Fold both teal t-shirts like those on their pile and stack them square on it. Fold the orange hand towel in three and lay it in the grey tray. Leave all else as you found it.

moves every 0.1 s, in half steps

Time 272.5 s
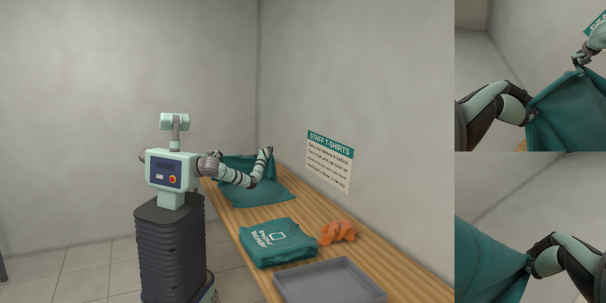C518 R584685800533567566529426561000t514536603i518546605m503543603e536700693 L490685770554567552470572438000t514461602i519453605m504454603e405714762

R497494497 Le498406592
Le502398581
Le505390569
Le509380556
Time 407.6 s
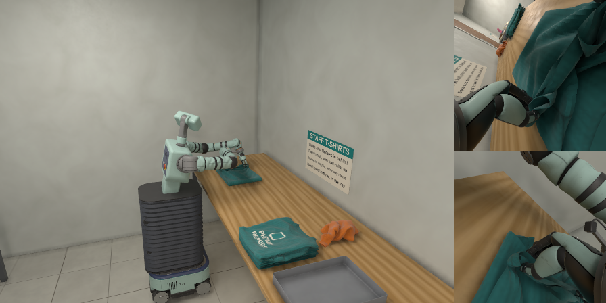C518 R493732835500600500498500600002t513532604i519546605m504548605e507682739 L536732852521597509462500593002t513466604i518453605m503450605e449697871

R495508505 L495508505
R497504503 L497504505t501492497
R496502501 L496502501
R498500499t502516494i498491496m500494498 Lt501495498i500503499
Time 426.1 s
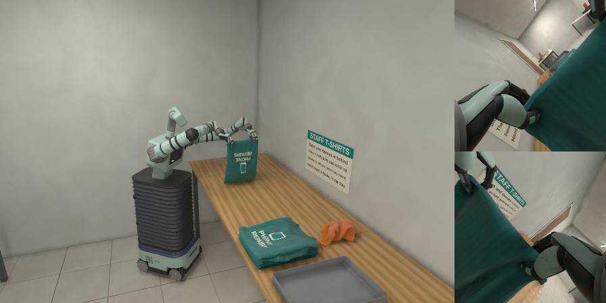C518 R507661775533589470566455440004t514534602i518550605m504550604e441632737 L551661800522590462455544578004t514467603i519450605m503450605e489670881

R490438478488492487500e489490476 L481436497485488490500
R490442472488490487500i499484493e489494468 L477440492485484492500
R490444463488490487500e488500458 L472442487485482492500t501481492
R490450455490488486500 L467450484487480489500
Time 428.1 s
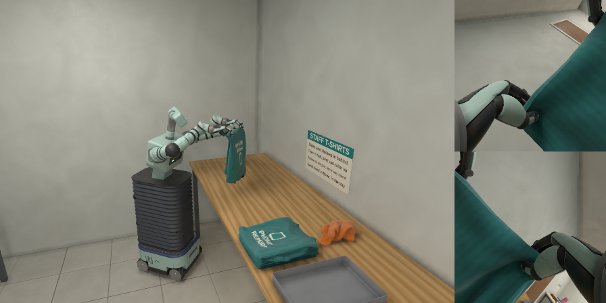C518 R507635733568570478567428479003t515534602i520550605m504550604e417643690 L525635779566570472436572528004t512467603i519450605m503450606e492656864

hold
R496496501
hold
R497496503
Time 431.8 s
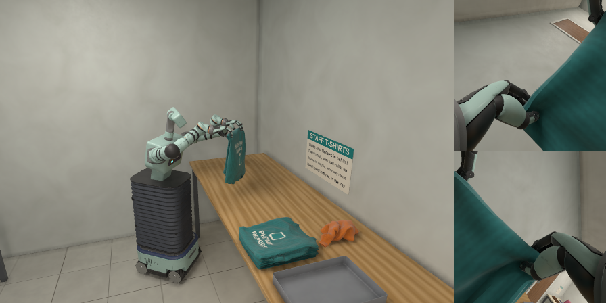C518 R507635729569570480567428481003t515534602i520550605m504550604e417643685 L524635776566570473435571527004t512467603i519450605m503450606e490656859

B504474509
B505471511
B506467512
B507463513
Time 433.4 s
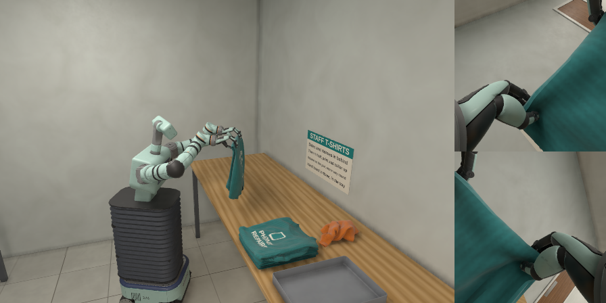C518 R513635669571570495570428496003t515534602i520550605m504550604e434643610 L520635719571570488431572512004t512467603i519451605m503450606e468656796

B514430524
B514430525
B513429525
B513428525
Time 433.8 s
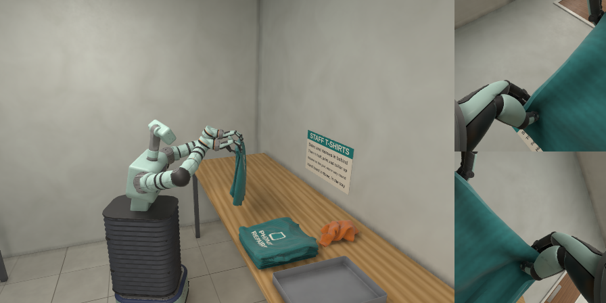C518 R519635649571570501570429501003t516534602i520550605m504550604e445643584 L522635699571570494430571507004t511467603i519451605m503450606e464656772

B514428526
B514428525
B514428525
B514428526
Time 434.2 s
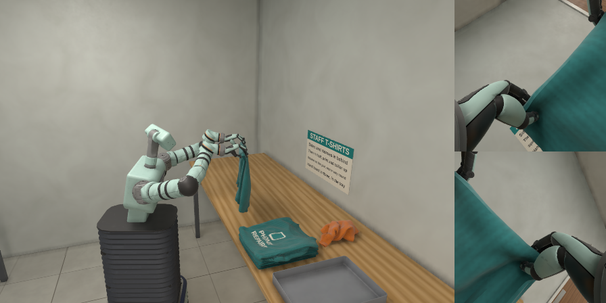C518 R526635628571570507570428507003t516534603i520550605m504550604e457643558 L525635678572570499430572501004t511467603i519451605m503450606e462656747

B513428526
B513429525
B513430524
B513432524
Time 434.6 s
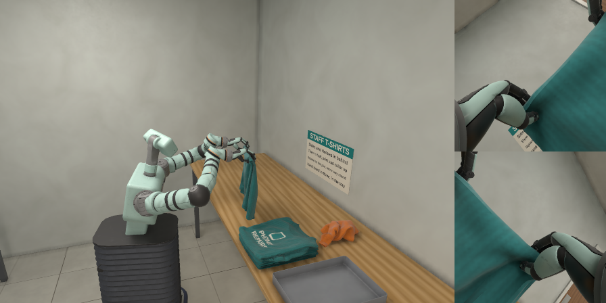C518 R534635609571570512569428512003t516534603i520550605m504550604e471643533 L529635658571570505430572496004t511467603i519451605m503450606e461656722

B513433524
B513434523
B512437522
B511439522
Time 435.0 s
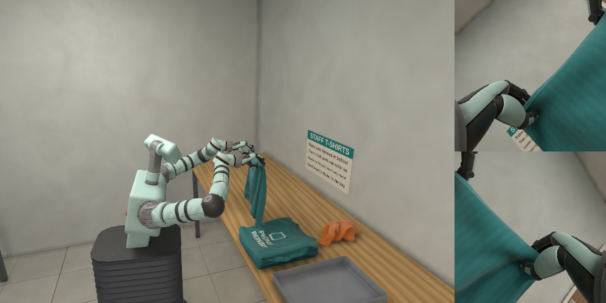C518 R544635591569570517568429517003t516534603i520550605m504550604e487643511 L535635641571570510431571491004t511467603i519451605m503450606e463656699

B511440521
B511443520
B510446519
B509448518
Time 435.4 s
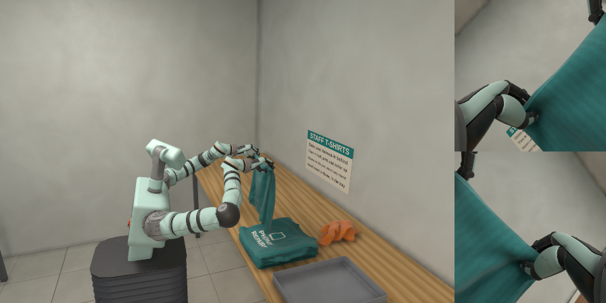C518 R552635577568570522567428521003t516534603i520550605m504550604e501643493 L541635626570570514431571486004t511467603i519451605m503449606e465656679

R497496503 B509452517
B508455516
B508458515
B507462514
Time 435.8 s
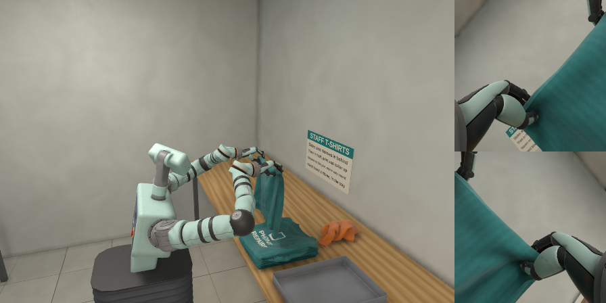C518 R560635566567570525565428525003t516534603i520550605m504550604e513643480 L546635614569570518432572483004t510467603i519451605m503449606e468656663

B506465512
B506468511
B505472510
B504476508
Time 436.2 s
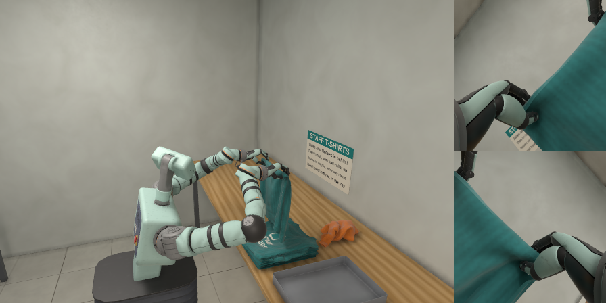C518 R566635559566570527565428527003t516534603i520550605m504550604e522643470 L550635607569570520433571481004t510467603i519451605m503450606e470656652

B503480507
B503485506
B502489504
B501492503
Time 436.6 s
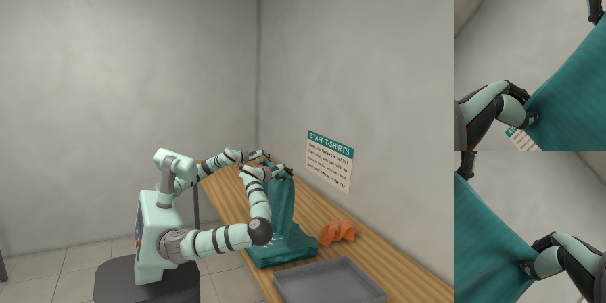C518 R568635556566570528564428528003t516534603i520550605m504550604e527643466 L552635603568570521433571480004t510467603i519451605m503449606e472656647

hold
hold
hold
hold
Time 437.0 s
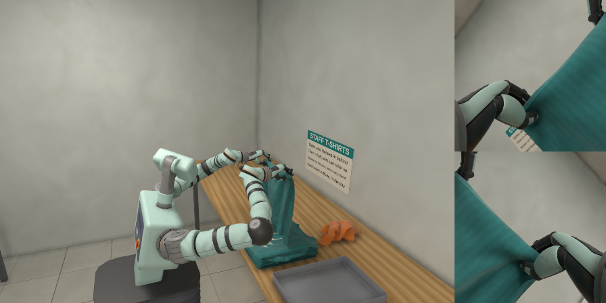C518 R568635556566570528564428528003t516534603i520550605m504550604e527643465 L552635603568570521433572480004t510467603i519451605m503449606e472656646

hold
hold
hold
hold
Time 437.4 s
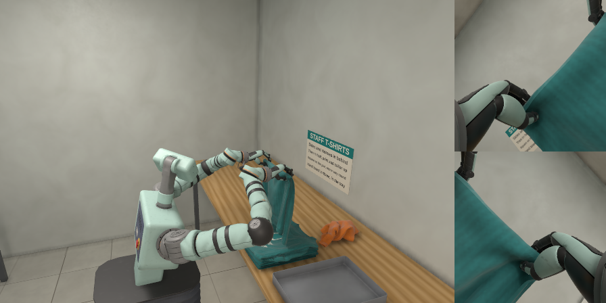C518 R568635556566570528564428528003t516534603i520550605m504550604e527643465 L552635603568570521433572480004t510467603i519451605m503449606e472656646

hold
hold
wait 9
R507496504 L507496504
R519496507 L519494509
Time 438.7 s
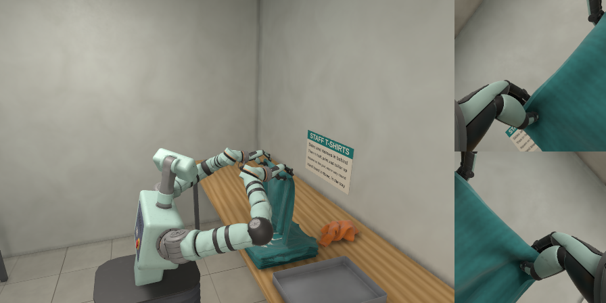C518 R569635557566570528564428528003t516534603i520550605m504550604e527643466 L553635604568570521433571480004t510467603i519451605m503449606e472656646

R532496512 L530494512
R542494517 L540494516
R545494519 L545494519
R544496517 L543494519
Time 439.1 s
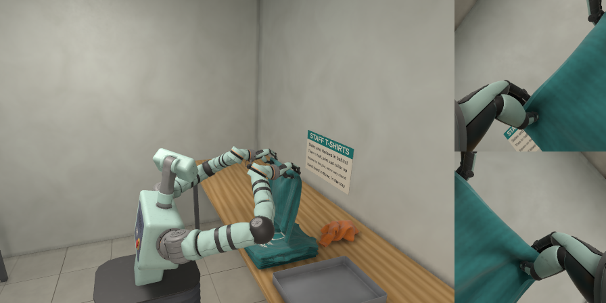C518 R578635560565570528564429528003t516534603i520550605m504550604e529645471 L562635608568570521433571480004t510467603i519451605m503449606e474656644

R544496517501502498500 L542494517
R544496517 L544494517
R544496517 L544496517
R544496517e505504532 L544496517
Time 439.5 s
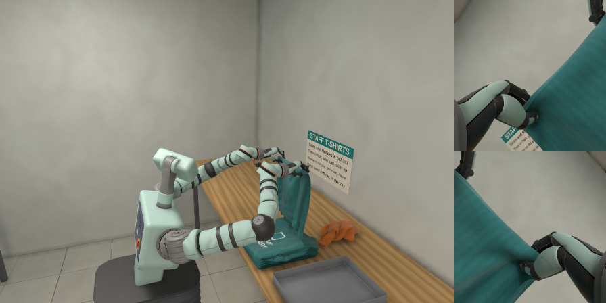C518 R589635564566570528564429527003t516534603i520550605m504550604e530647477 L573634612568570521433571480004t510467603i519451605m503449606e477657641

R544496515e502500531 L544496517e512496482
R544496515 L544496517
R544494515 L542494515
R544500515 L544502515
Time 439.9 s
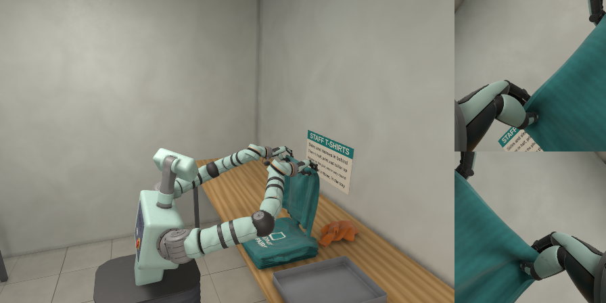C518 R600635568566570527564429527003t516534603i520550605m504550604e531647484 L583635616568570521433571480004t510467603i519451605m503450606e481655636

R544500517 L546502516
R545502514 L546502516
R544502515 L544504515
R541502514 L541502512
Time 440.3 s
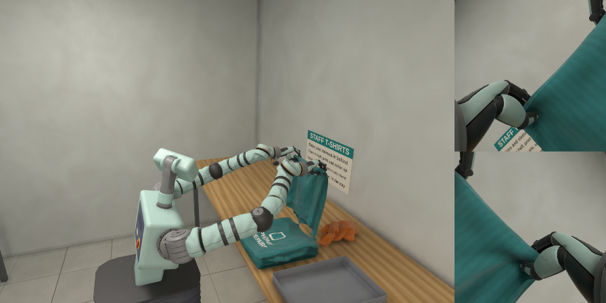C518 R611636572566570528564429527003t516534603i520550605m504550604e530648493 L594636620568570521433571480004t510467603i519451605m503449606e485654629

R530502510 L529500508
R518500505 L518500505
R506496500 L507498502
L498496499499500498500
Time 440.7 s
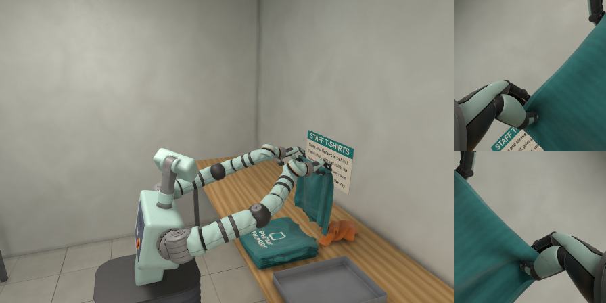C518 R616637574566570528564428527003t516534603i520550605m504550604e529648499 L600637622568570521433571480004t510467603i519451605m503450606e487652623

hold
hold
hold
L496498499
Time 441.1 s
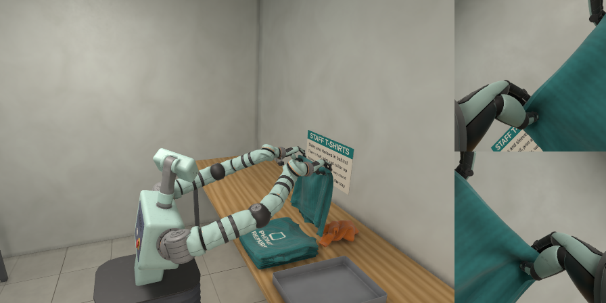C518 R616637574566569528564428527003t516534603i520550605m504550604e529648499 L600637621568570521433572480004t510467603i519451605m503450606e487652623

L494498500
hold
hold
hold
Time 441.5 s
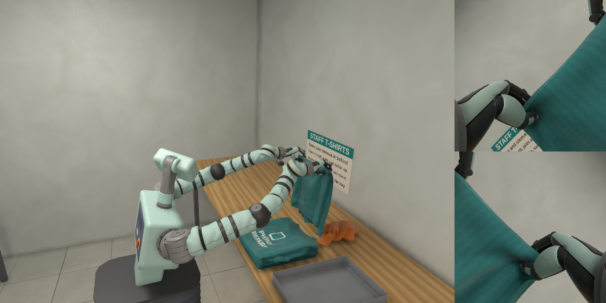C518 R616637574566569528564428527003t516534603i520550605m504550604e529648499 L600637622568570521433572480004t510467603i519451605m503450606e487653623

hold
hold
hold
hold
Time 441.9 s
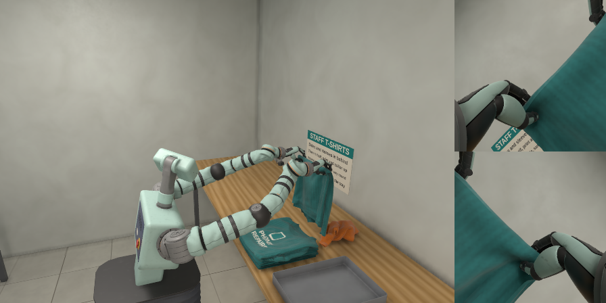C518 R616637574566569528564428527003t516534603i520550605m504550604e529648499 L600637622568570521433572480004t510467603i519451605m503450606e487653623

hold
hold
hold
hold
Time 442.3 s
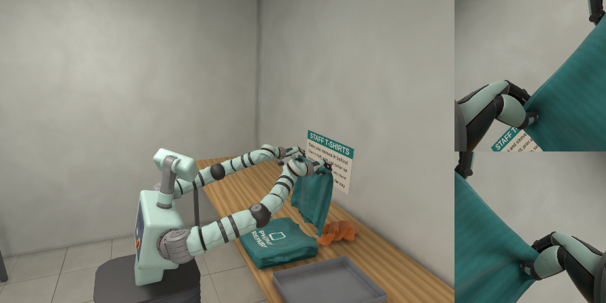C518 R616637574566569528564428527003t516534603i520550605m504550604e529648499 L600637622568570521433572480004t510467603i519451605m503450606e487653623

hold
hold
hold
hold
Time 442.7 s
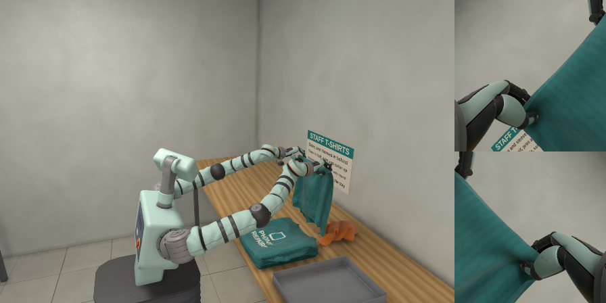C518 R616637574566569528564428527003t516534603i520550605m504550604e529648499 L600637622568570521433572480004t510467603i519451605m503450606e487653623

hold
hold
hold
hold
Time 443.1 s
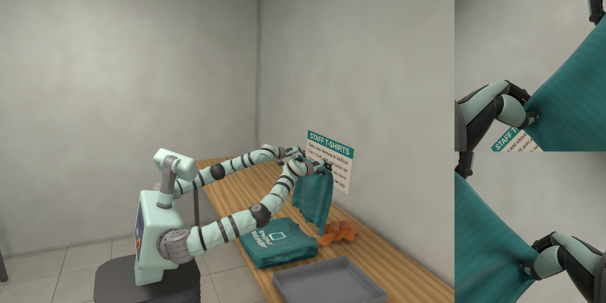C518 R616637574566569528564428527003t516534603i520550605m504550604e529648499 L600637622568570521433572480004t510467603i519451605m503450606e487653623

hold
hold
hold
hold
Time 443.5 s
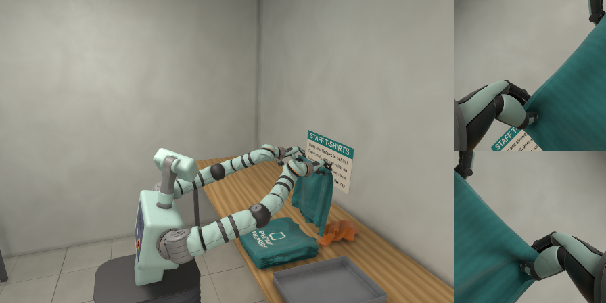C518 R616637574566569528564428527003t516534603i520550605m504550604e529648499 L600637622568570521433572480004t510467603i519451605m503450606e487653623

hold
hold
hold
R494508500 L492508502
R490520503 L491520505
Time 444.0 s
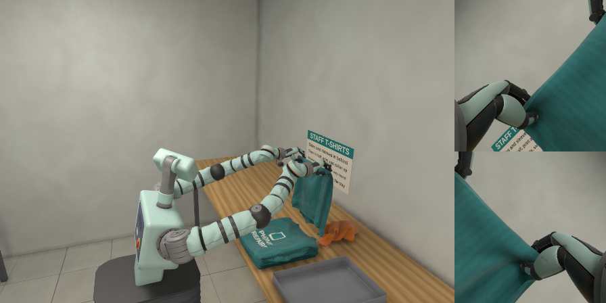C518 R616638574566569528564428527003t516534603i520550605m504550604e530648499 L599639622568570521433572480004t510467603i519451605m503450606e487654624

R487534506502502499500 L489532505501500498500
R485544506e508522492 L485544504
R480546501 L482546501e490530530
R476544496 L479544498
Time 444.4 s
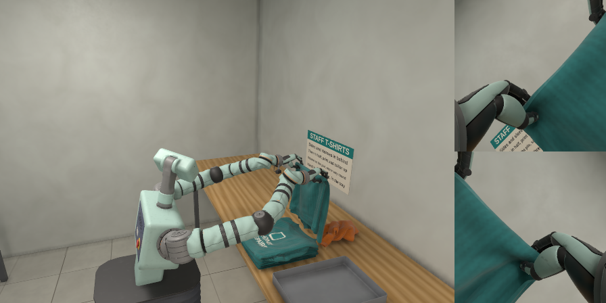C518 R613649575567569528564427526003t516534603i520550605m504550604e532653495 L597649623569569522434573480004t510467603i519451605m503449606e485660631

R473542491501500502500 L475542490
R470540488 L470540490
R466538489 L466536489
R463534487498500501500 L463534487
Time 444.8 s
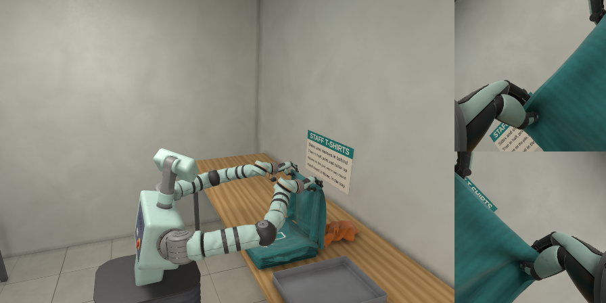C518 R606658573567569528564428526003t516534603i520550605m504550604e533659488 L590658621569569522434573480004t510467603i519451605m503449606e481668638

R461532486 L463534485
R461532486e501516475 L461532486
R461530486 L459530486499500502500
R460528484 L459528486
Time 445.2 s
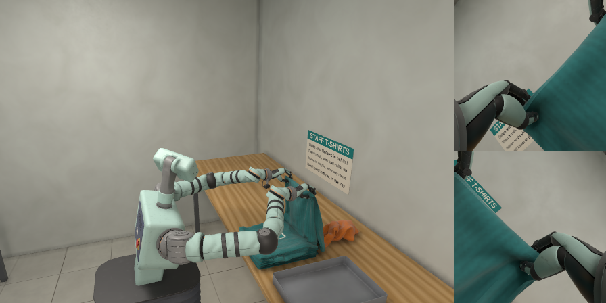C518 R598666570567569527564428526003t516534603i520550605m504550604e534663481 L582666618569569521434572480004t510467603i519451605m503449606e477674643

R458530485 L458530485
R458528485499500502500 L458528485
R458528485 L459528486e483518515
R458528485 L459528486
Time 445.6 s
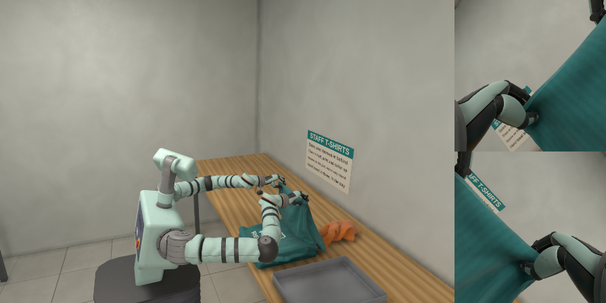C518 R589673567566570527565428526003t516534603i520550605m504550604e534668475 L573673614569569521434572480004t510467603i519451605m503449606e473679647

R459526486e499514482 L458528485
R461528486e498512484 L460530484499500502500
R461530486 L461530486
R461530486501500502500 L461530486
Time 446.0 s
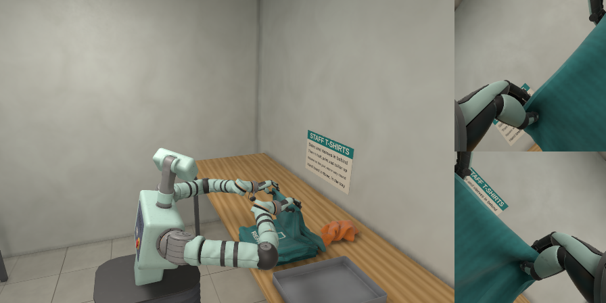C518 R581680563566570527565429526003t516534603i520550605m504550604e533671471 L564680611568570521433572479004t510467603i519451605m503449606e469685649

R461534486 L463532485501500502500
R463534487499500502500 L463532487
R465534487 L463534487
R463534487e497520490 L465534487e485522506
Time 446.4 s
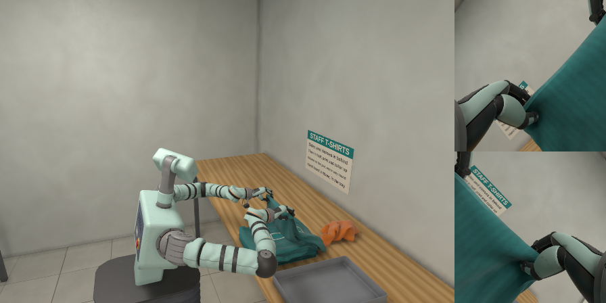C518 R573688561565571527566429526003t516534603i520550605m504550604e533677468 L556688608568570521433571480004t510467603i519451605m503450606e465691651

R463534487 L465536487499500502500
R464534489499500502500 L465536487
R466534489 L465534487
R465534487 L465534487501500502500
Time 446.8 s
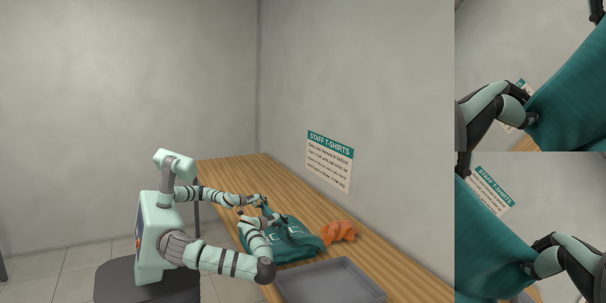C518 R566696558564572527566430527003t516534603i520550605m504550604e532683466 L550696606567571520432570479004t510467603i519451605m503450606e461697652

R465534487i497484494e494524493 L465536487
R463536487499500502500e495522495 L464536489
R463536487e495526495 L463534487499500502500
R463532487t500519492m500494498e493528496 L463532487e485520500
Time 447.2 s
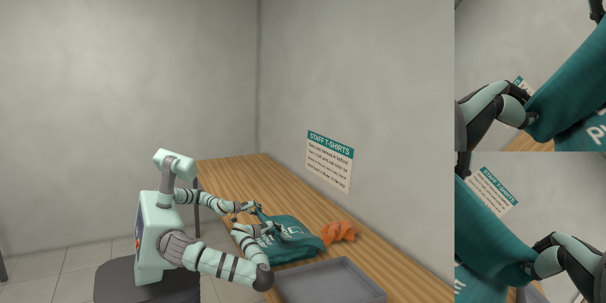C518 R557705555564572526567431527003t515534603i517550605m504549604e530689464 L541705603566572520431569479004t510467603i519451605m503450606e457703652

R463532487499500502500i500484493e491530496 L463532487e484520500
R461532486e491530496 L463532485501500502500e482524497
R461532486i500483493m500493497e489530497 L463532485e482526495
R461530486501500502500t501520491e489530497 L461530486499500502500e480526495
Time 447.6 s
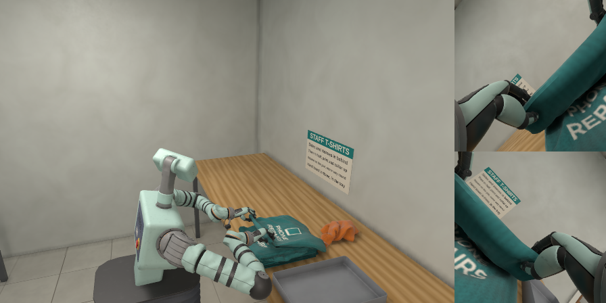C518 R549713552563573526568432527003t515534603i517550606m503549604e528695463 L533713600566573520430568479004t510467603i519451605m503450606e453709651

R461530486499500502500e489530497 L459530486e480526495
R461528486e487530497 L461528486e482524495
R468520490e489524499 L470522488501500502500e486518495
R479512493499500502500e494514500 L481512493e491510496
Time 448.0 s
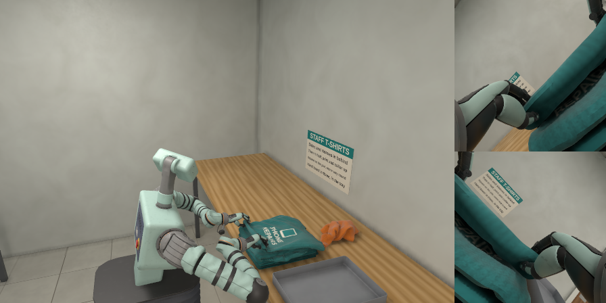C518 R542719550562574526569433528003t515534603i517550606m503549604e525702462 L526719597565574520429568479004t510467603i519451605m503450606e449714650

R490506494e496506499 L489504497e496504499
hold
hold
R498496501
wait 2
L499496498
L498496499
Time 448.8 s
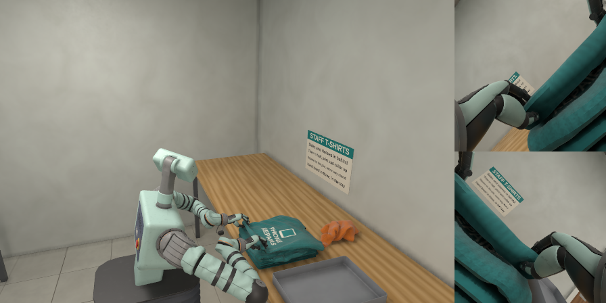C518 R541719549561575525569433528003t515534603i517550606m503549604e525703462 L525720597564574520429567479004t510467603i519451605m503450606e448715650

hold
hold
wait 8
R491498498 L491496498
R485498498 L484496496t505480491
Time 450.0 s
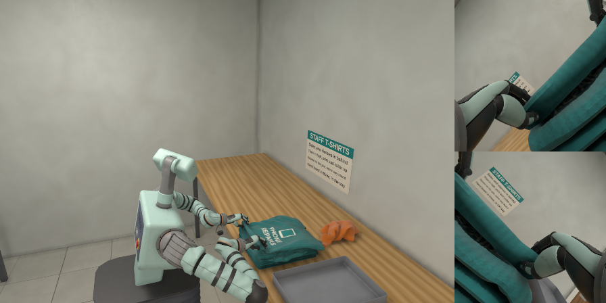C518 R540720549561575525569433528003t515534603i517550606m503549604e524704462 L524720597564574520429567479004t510467603i519451605m503450606e447715650

R487498497499500498500t500514494i500486495m501495498 L487496497t504486495i498512496m501507497
Rt499502499i500495498m501499500 Lt503497499i498503499m501502499
Rt498492501i501503500m500505501 Lt502508501i499495500m501496500
Rt498491501i500505500 Lt502509501i499494500
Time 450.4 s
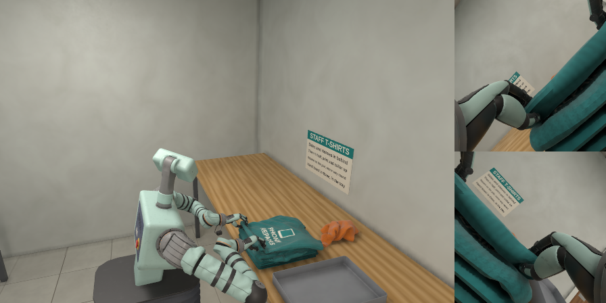C518 R539720549562574525569433528010t514529604i518551606m504552605e524705462 L523720597564574520429567479010t512471604i518449605m504448605e447716650

Rt498491501i500505500m500505501 Lt502508501i499494500m500495500
Rt498494500m500502500 Li500497500m500498500
Rt499498500i500501500 Lt500501500i500499500
Rt500499500i500501500m500502500 Lt500502500i500498500m500498500
Rt500497500i500504500m500504500 Lt500503500i500497500m500496500
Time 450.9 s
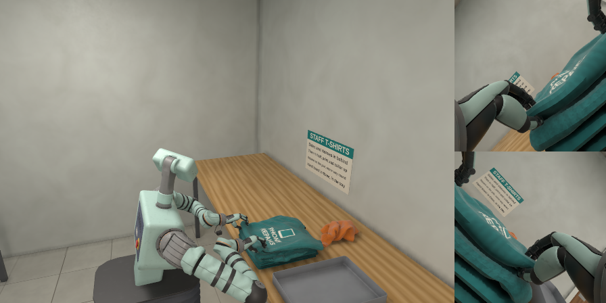C518 R539720549562574525569433528020t512522604i518555606m503555605e524705462 L523719597564574520429567479019t513477604i518445605m504445605e447716650

Li500497500
Lt500502500
Ri500501500
hold
Rt501498500i500502500m500502500 Lt500503500i500498500m500498500
Rm500503500 Li500497500m500497500
Rt500498500
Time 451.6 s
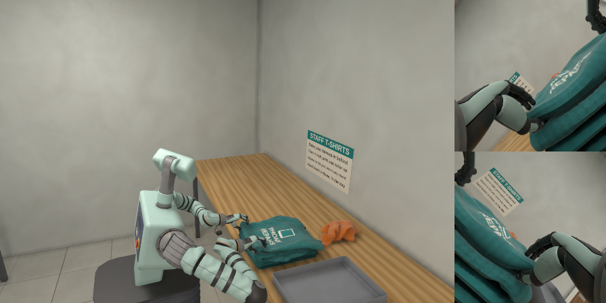C518 R539720549562574525569433528030t513518604i518561606m503561605e524705462 L523719597564574520429567479030t513482604i518439605m504439606e447716650

hold
Rt500499500
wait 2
R496496499499502504500t500499500i500501500 L495498497497500505500t500501500
R493496498497502511500t500498500i500502500m500502500 L493498496495500512500t500502500i500498500m500498500
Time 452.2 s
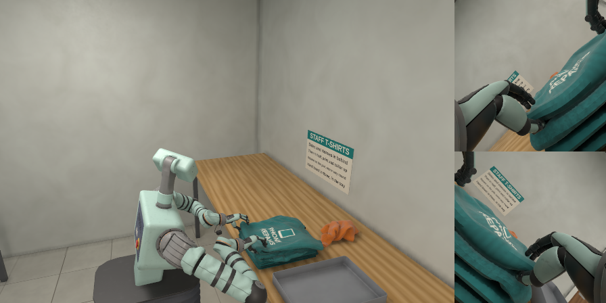C518 R539720549560576524571435528032t513517604i518561606m503562605e524705462 L523720597562576519427565478032t513483604i518438605m504438606e447716650

R491494498494500516500 L491496496494498516500
R489494497493500519500t500498500i500502500 L489494497493498521500t500503500i500498500
R487494497491500521500t500498500i500502500m500502500e504496507 L489494497494500522500i500498500m500498500e512502490
R489494497490500524500t500498500i500502500e507492509 L488494495494500524500t500503500i500498500e516502489
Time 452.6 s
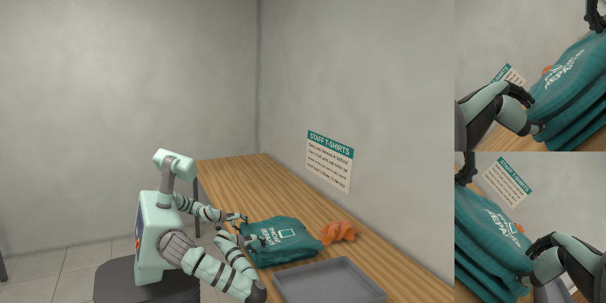C518 R537719548548586519580449532036t512515604i518564606m503564606e524706463 L520720596549586515418551474037t513485604i518436605m504436606e448718648

R489492497492500523500t500497500i500503500m500503500e505496509 L488492495494500524500i500498500m500498500
R489490497492500523500i500502500m500502500e505498511 L489490497494500522500t500502500i500498500m500498500
R489490497491500521500t500497500i500502500m500502500e506494513 L489488497494500522500t500502500i500498500m500498500
R489488497491500521500i500502500 L491488496492500523500t500502500i500498500m500498500
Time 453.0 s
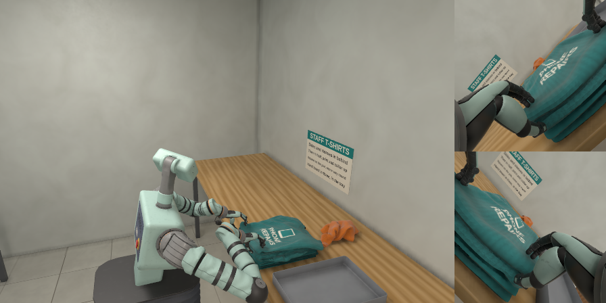C518 R534718548532594513587465535041t512512604i518566606m503567606e525705466 L518718595533594510410534472041t512488604i518434605m504433606e452720644

R491484496490500524500t500498500m500502500 L491486496492500523500t500502500i500498500
R493484498491500521500 L493484498494500522500
R494488500495500514500 L496488499
hold
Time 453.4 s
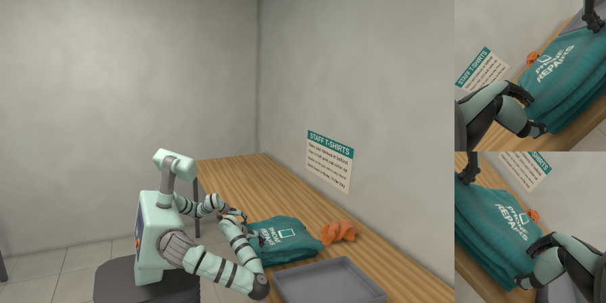C518 R533716547520598508591479536044t512511604i518567606m503568606e527701468 L516717595521598506407522471044t512489604i518432605m504432606e456720640

hold
L498496499501500502500
hold
hold
